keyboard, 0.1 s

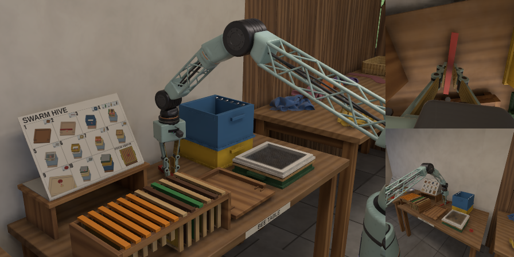R -105 840 1783, 0 100 0, 86 0 51, 18. Base. Camera 874, 0 34 94, 100 1 0

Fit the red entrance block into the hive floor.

> d5 r15 s4 e3 x18
